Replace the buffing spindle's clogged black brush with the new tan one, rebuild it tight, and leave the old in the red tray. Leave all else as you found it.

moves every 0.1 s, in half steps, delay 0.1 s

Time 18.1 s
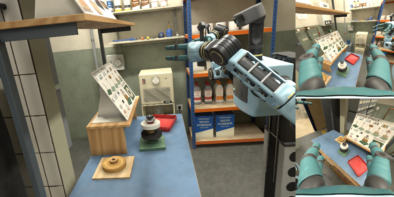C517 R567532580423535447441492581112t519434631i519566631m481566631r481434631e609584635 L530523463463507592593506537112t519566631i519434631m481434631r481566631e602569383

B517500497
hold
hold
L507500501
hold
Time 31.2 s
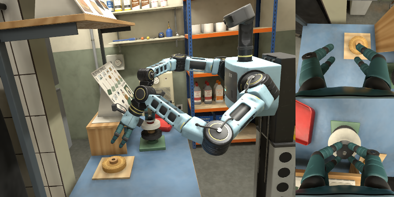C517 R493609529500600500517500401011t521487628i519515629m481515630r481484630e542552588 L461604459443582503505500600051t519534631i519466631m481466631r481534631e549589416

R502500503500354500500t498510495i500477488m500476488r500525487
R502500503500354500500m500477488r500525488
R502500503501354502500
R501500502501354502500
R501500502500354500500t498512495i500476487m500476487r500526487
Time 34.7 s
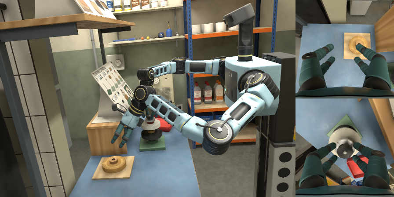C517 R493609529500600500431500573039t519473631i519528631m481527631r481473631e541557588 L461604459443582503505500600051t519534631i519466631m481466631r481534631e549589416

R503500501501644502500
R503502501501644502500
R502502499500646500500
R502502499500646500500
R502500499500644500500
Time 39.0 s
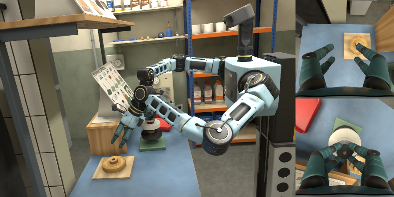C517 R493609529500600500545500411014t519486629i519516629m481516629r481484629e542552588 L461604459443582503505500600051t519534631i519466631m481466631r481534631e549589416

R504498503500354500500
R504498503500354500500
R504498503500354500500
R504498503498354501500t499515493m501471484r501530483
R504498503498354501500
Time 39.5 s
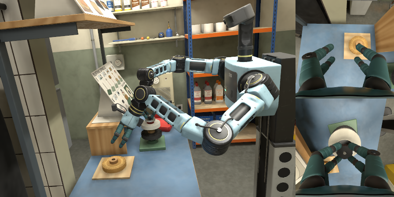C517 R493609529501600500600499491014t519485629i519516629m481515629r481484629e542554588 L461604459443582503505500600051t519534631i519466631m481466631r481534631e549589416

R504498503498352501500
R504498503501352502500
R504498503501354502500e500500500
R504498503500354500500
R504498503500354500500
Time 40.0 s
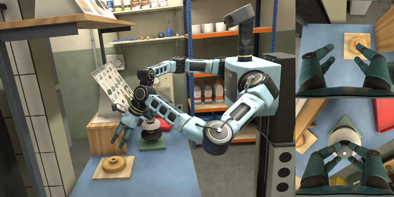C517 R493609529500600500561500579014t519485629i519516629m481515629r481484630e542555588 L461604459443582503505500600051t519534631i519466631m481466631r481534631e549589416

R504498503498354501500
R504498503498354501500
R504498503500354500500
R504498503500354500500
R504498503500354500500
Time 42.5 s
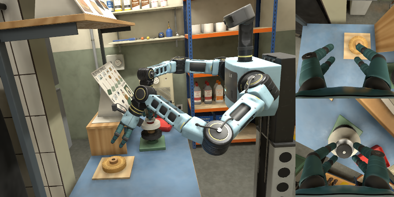C517 R493608530500600500455500589038t519473631i519527631m481527631r481473631e542556589 L461604459443582503505500600051t519534631i519466631m481466631r481534631e549590416

R503500501500644500500
R503500501500644500500
R503500501500644500500
R502502499500644500500
R502502499500646500500
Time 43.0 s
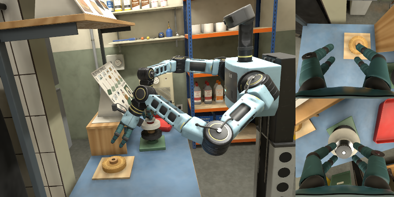C517 R493608530500600500552500586038t519473631i519527631m481527631r481473631e542555589 L461604459443582503505500600051t519534631i519466631m481466631r481534631e549590416

R503502501500646500500
R503500501500644500500
R503500501502644499500
R503500501502644499500
R503500501500644500500
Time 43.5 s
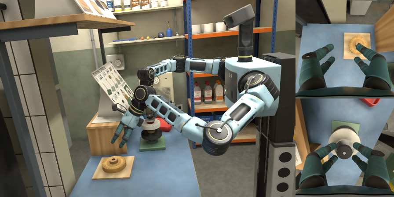C517 R493608530500600500600500502038t519473631i519527631m481527631r481473631e542554589 L461604459443582503505500600051t519534631i519466631m481466631r481534631e549590416

R503502501500644500500
R501502502500644500500
R501502502500646500500
R500500500500646500500
R502500499500644500500
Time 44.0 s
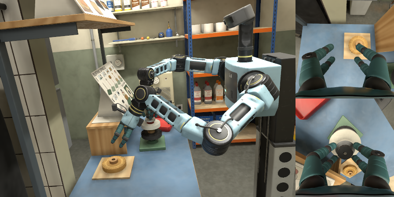C517 R493608530500600500555500416038t519473631i519527631m481527631r481473631e542553588 L461604459443582503505500600051t519534631i519466631m481466631r481534631e549590416

R503500501500644500500e501486497
R503502501500622500500t500511500i500489500m500489500r500511500
R503502501500580500500t500506499i500490498m500491498r500509498
R503502501500542500500t500503500i500497500m500496500r500503500
R503500501t500504500i500501500r500504500
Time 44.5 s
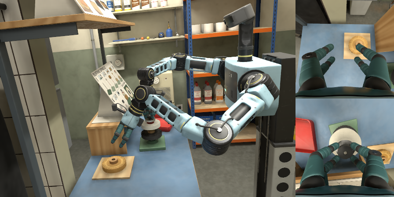C517 R493608529500600500477500403024t519480631i519520631m481521631r481480630e542551588 L461604459443582503505500600051t519534631i519466631m481466631r481534631e549589416

hold
hold
Rt500505498i500491498m500490497r500507498
Rt500514494i500476490m500475490r500521491
Rt500521489i500465482m500464481r500531482
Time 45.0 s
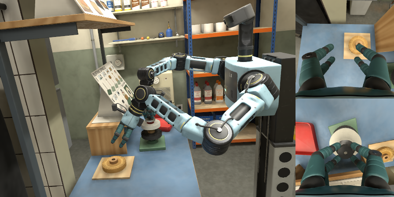C517 R493608530500600500472500404020t519484631i519520631m481521631r481483630e542550588 L461604459443582503505500600051t519534631i519466631m481466631r481534631e549589416

Rt500518491i500469484m500468484r500529484
R503500501500492500500t499515493i500474487m500473486r500526486
R504498503500456500500i500475488m500475488r500525488
R504498503500412500500t499513494i500476488r500524488
R503498501500380500500m500476488
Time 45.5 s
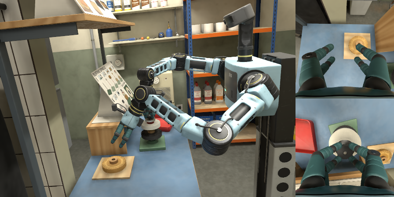C517 R493608529500600500484500401014t520487629i519517630m481517630r481485630e542551588 L461604459443582503505500600051t519534631i519466631m481466631r481534631e549589416

R503498501500364500500i500476489r500523489
R504498503500358500500m500476489
R504498503500356500500i500477489
R504498503500354500500
R504498503500354500500
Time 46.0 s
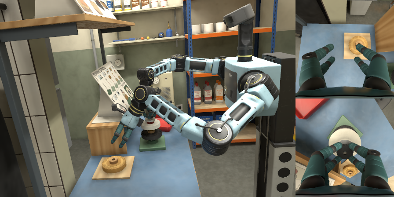C517 R493608529500600500571500429014t520487629i519517630m481517630r481484630e542553588 L461604459443582503505500600051t519534631i519466631m481466631r481534631e549589416

R504498503500354500500
R505498502500356500500
R504498503500356500500
R504498503500356500500
R504498503500356500500
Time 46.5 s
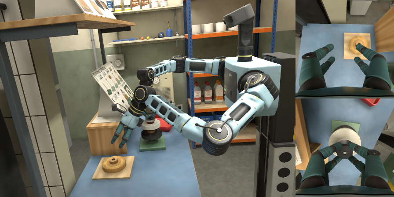C517 R493608529500600500598500522014t520487629i519517630m481517630r481484630e542554588 L461604459443582503505500600051t519534631i519466631m481466631r481534631e549589416

R504498503498354501500
R504498503498354501500
R504498503498354501500e501498502
R504498503501356502500
R504498503501356502500
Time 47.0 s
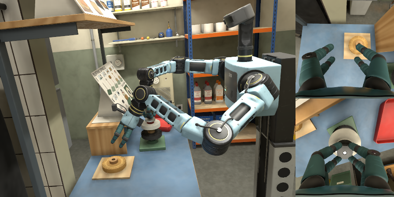C517 R493608529500600500533500594014t520486629i519517630m481516630r481484630e542556588 L461604459443582503505500600051t519534631i519466631m481466631r481534631e549589416

R504498503500356500500
R504498503500356500500
R504498503500356500500
R504498503498354501500
R503498501498354501500t498512495i500478490m500478490r500522490
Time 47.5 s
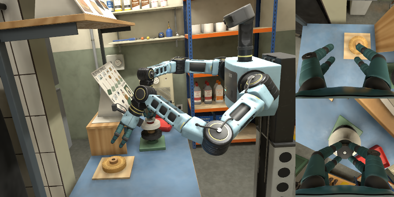C517 R493608529500600500439500579014t520486629i519517630m481516630r481484630e542556588 L461604459443582503505500600051t519534631i519466631m481466631r481534631e549589416

R503498501500354500500
R503498501500356500500
R503498501500356500500
R503498501500356500500
R503498501500362500500t499512495m500478490
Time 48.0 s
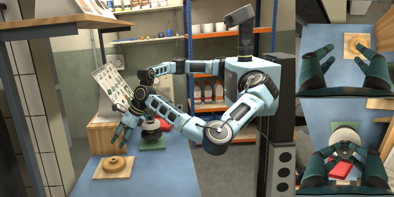C517 R493608529500600500400500490014t520486629i519517630m481517630r481484630e541557588 L461604459443582503505500600051t519534631i519466631m481466631r481534631e549589416

R503498501500398500500t499506497i500485494m500485494r500514494
R503500501500446500500t499495501i500499499m500499499r500500499
R503500501500516500500t499488502i500509501m500509501r500490501
R503500501500576500500t499487502i500511501m500511501r500489501
R503500501500618500500t499488501i500511501m500511501r500489501
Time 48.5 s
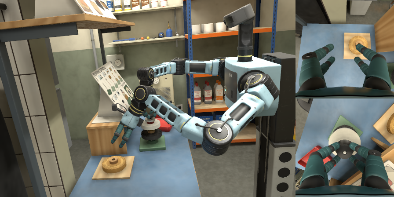C517 R493608529500600500414500449026t519479630i519521630m481521630r481479630e541558588 L461604459443582503505500600051t519534631i519466631m481466631r481534631e549589416

R503500501500636500500t499496501i500506501m500506501r500495501e502488499
R503502501500642500500t499500500i500501500m500501500
R503500501500644500500r500501500
R503500501500644500500i500499500
R503500501500644500500
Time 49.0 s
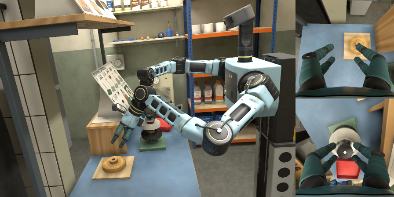C517 R493608529500600500408500539039t518472631i519528631m481528631r481472631e542556588 L461604459443582503505500600051t519534631i519466631m481466631r481534631e549590416

R503502501501644502500
R503502501501644502500
R503502501501646502500
R503500501500646500500
R503500501500644500500
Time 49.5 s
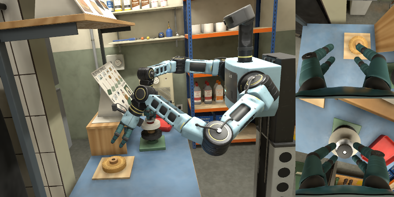C517 R493608529500600500484500599039t518473631i519527631m481527631r481473631e542556588 L461604459443582503505500600051t519534631i519466631m481466631r481534631e549590416

R503500501500644500500
R503502501500644500500
R502502499500644500500
R502500499500644500500
R502500499500644500500
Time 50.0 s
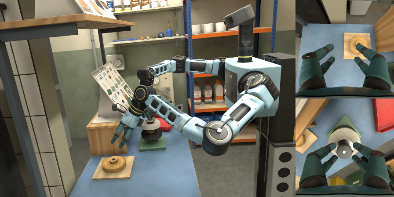C517 R493608529500600500575500566039t518473631i519527631m481527631r481473631e542555588 L461604459443582503505500600051t519534631i519466631m481466631r481534631e549590416

R503500501500646500500
R503502501500646500500
R501502502502644499500
R503502501502644499500
R503500501500644500500
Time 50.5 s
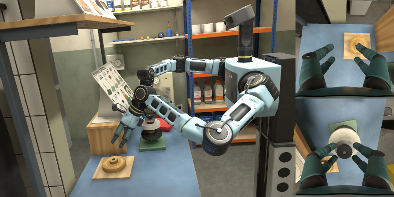C517 R493608529500600500596500472039t518473631i519527631m481527631r481473631e542554588 L461604459443582503505500600051t519534631i519466631m481466631r481534631e549590416

R503500501500644500500e503484501
R503500501500644500500
R501500502500646500500
R503502501500646500500
R503502501500638500500t500506500i500494500m500494500r500506500
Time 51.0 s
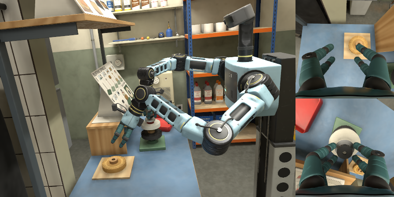C517 R493608529500600500528500404039t518473631i519527631m481527631r481473631e542551588 L461604459443582503505500600051t519534631i519466631m481466631r481534631e549590416

R502500499500602500500t500503499i500496499m500496499r500504499
R502500499500560500500t500511497i500483495m500483495r500517495
Rt500505500i500495500m500495500r500505500
hold
Rt500499501i500500501m500499501r500501501
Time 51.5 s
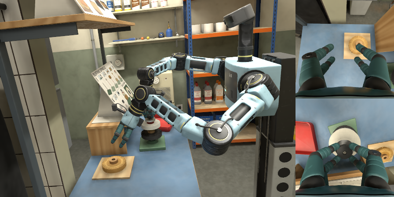C517 R493608529500600500473500404021t518481630i519518630m481519630r481481630e542550587 L461604459443582503505500600051t519534631i519466631m481466631r481534631e549590416

Rt500510496i500484493m500483493r500518493
Rt500519491i500471485m500471485r500530485
R503502501t500515494i500476489m500475488r500525488
R503500501500494500500t500513495i500478490m500477489
R503500501500456500500t500515494i500475488m500474487r500526486
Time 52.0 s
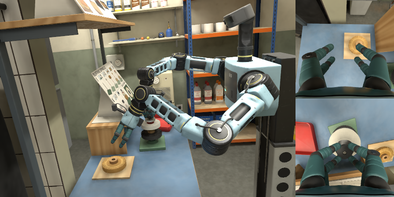C517 R493608529500600500473500404015t519484629i519515629m481516629r481484630e542550588 L461604459443582503505500600051t519534631i519466631m481466631r481534631e549590416

R503500501500412500500t500512495i500479490m500478490r500523489
R504500503500380500500
R504500503500364500500t499514494i500475487m500475487r500527486
R504500503500358500500t499517492i500472484m500471484r500530483
R504500503500356500500t499519491i500469482m500468482r500533481
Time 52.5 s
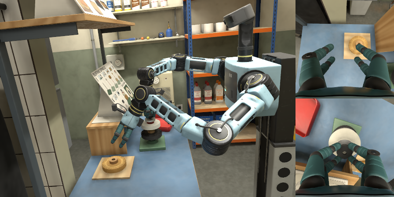C517 R493608529500600500537500407015t519484629i519515629m481516629r481484630e542551588 L461604459443582503505500600051t519534631i519466631m481466631r481534631e549589416

R503500501500356500500
R503500501500356500500
R504500503500354500500m500469482
R504500503500354500500
R503500501500354500500
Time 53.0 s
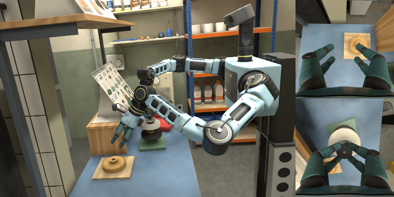C517 R493608529500600500598500482014t519484629i519515629m481515629r481484630e542554588 L461604459443582503505500600051t519534631i519466631m481466631r481534631e549589416

R503500501500356500500
R503500501500356500500
R503500501498356501500
R503500501498356501500
R504500503498354501500t499518492m501470483r501532481
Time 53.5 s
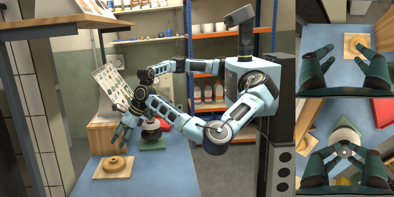C517 R493608529500600500568500573014t519484629i519515629m481515629r481484630e542555588 L461604459443582503505500600051t519534631i519466631m481466631r481534631e549589416

R503500501500354500500e499500498
R503500501500354500500
R503500501500356500500
R504500503498356501500
R504500503498356501500
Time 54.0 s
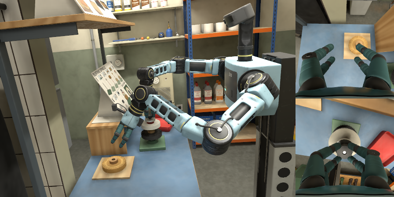C517 R493608529500600500474500597014t519484629i519515629m481515629r481484630e542556588 L461604459443582503505500600051t519534631i519466631m481466631r481534631e549589416

R504500503500356500500
R504500503500356500500
R504500503500354500500
R504500503500354500500
R504500503500354500500
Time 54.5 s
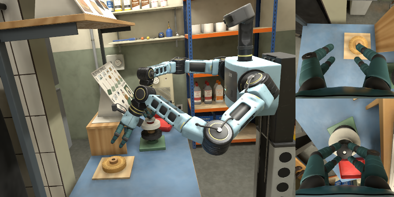C517 R493608529500600500405500530014t519484629i519515629m481515629r481484630e541557588 L461604459443582503505500600051t519534631i519466631m481466631r481534631e549589416

R504500503500356500500i501470482m501471483r501532481
R505500504500362500500t499513494i501477488m501477488r501525487
R505500504500398500500t500505499i500492497m500492497r500509497
R505500504500446500500t500499500i500501500m500501500r500499500
R504500503500518500500t500497500i500503500m500503500r500497500
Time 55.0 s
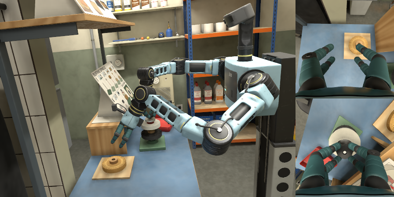C517 R493607529500600500417500445016t519484629i519516629m481516630r481484630e541558589 L461604459443582503505500600051t519534631i519466631m481466631r481534631e549589416

R504500503500578500500t500495500i500503500m500504500r500495500
R502502503500618500500t499491501i500507500m500508500r500491500
R502502503500636500500i500509501m500508501r500490501e499492498
R502502503500644500500t499495501i500509501m500507501r500494501
R503500501500644500500t500498501i500504501m500503501
